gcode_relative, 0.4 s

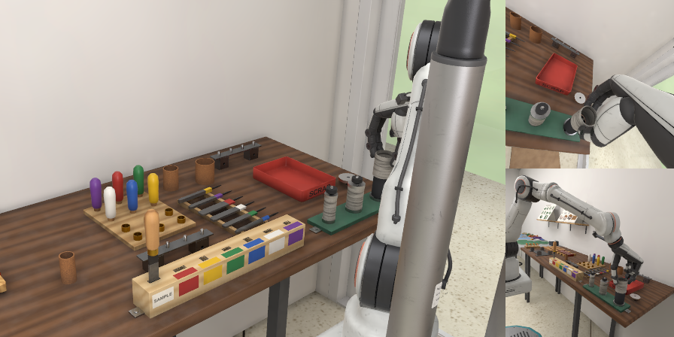R 467 -527 937, 3 0 -100, 97 -25 3, 47, tips 22 32 176, 34 101 178, 9 101 177, -14 58 83, -30 58 75. Base. Camera -352 689 1512, 68 -62 -40, -66 -75 4

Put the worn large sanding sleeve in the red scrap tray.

G91 G1 X28.4 Y23.0 Z46.3 A-0.2 B-0.3 C5.3 S32.5
M100 (middle) 0.1 1.0 0.4
M100 (ring) 0.4 1.6 -1.3
M100 (little) -0.5 1.0 -1.6
